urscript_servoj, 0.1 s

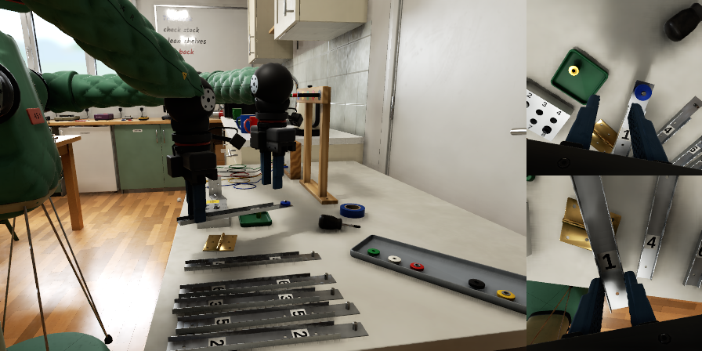R joints -7 119 -11 133 100 -57 29, 499 -490 83, 0 0 -100, 17 -98 0, 24. L joints 92 -14 -90 71 -89 90 -83, 678 -422 113, 0 1 -100, 22 -98 -1, 34. Torso joints 564. Camera 414 -1086 294, 34 91 -23, 94 -35 -1
servoj([-0.1225, 2.0786, -0.1999, 2.3236, 1.7369, -0.9942, 0.5125]) # right
rq_move(199) # right
servoj([1.5999, -0.2394, -1.5755, 1.2386, -1.5466, 1.5668, -1.4456]) # left
rq_move(177) # left
set_torso([0.564])

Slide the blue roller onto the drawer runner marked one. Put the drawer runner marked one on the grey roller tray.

servoj([-0.2124, 2.0739, -0.1235, 2.2451, 1.7585, -0.9892, 0.5939]) # right
rq_move(255) # right
servoj([1.6224, -0.1529, -1.5548, 1.3696, -1.5291, 1.5836, -1.3991]) # left
set_torso([0.565])
